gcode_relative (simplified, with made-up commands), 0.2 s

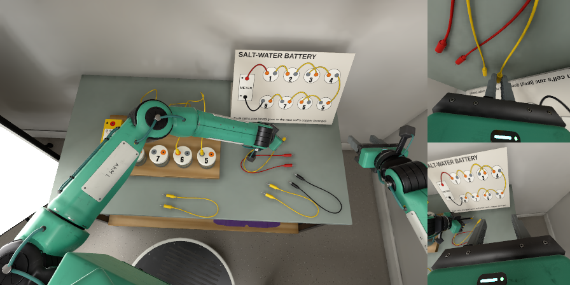R 707 -354 297, 67 32 -67, 43 -90 0, 56. L 737 -117 44, 48 -21 -85, 39 92 0, 11. Base. Camera 236 -74 1062, 35 14 -93, 39 -92 1

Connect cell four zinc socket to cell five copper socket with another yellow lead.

T2 G91 G1 X-20.6 Y8.2 Z20.6 A0.8 B1.7 C4.4 S0.0
